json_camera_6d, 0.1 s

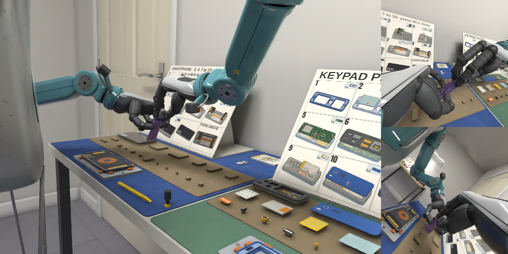R -67 -31 720, -42 65 63, -56 -73 38, 1, tips 15 39 124, 24 55 126, 6 55 125. L -81 9 748, 48 73 -49, -78 9 -62, 7, tips 18 -31 107, 20 -61 108, 6 -45 63. Base. Camera 252, 4 -98 -19
{"right": {"position": [-0.067, -0.031, 0.720], "rotation": [-0.712, 0.195, -0.674, -0.563, -0.733, 0.382], "gripper": 0.001, "thumb": [0.015, 0.039, 0.124], "index": [0.024, 0.055, 0.126], "middle": [0.006, 0.055, 0.125]}, "left": {"position": [-0.081, 0.009, 0.748], "rotation": [0.405, -0.682, -0.609, -0.779, 0.091, -0.620], "gripper": 0.007, "thumb": [0.018, -0.031, 0.107], "index": [0.020, -0.061, 0.108], "middle": [0.006, -0.045, 0.063]}, "base": [0.000, 0.000, 0.000]}

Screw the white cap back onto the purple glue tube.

{"right": {"position": [-0.066, -0.031, 0.720], "rotation": [-0.774, 0.109, -0.624, -0.475, -0.751, 0.459], "gripper": 0.000, "thumb": [0.016, 0.049, 0.120], "index": [0.023, 0.048, 0.123], "middle": [0.006, 0.050, 0.123]}, "left": {"position": [-0.081, 0.008, 0.748], "rotation": [0.404, -0.683, -0.609, -0.780, 0.092, -0.620], "gripper": 0.000, "thumb": [0.018, -0.043, 0.101], "index": [0.021, -0.047, 0.100], "middle": [0.006, -0.045, 0.062]}, "base": [0.000, 0.000, 0.000]}
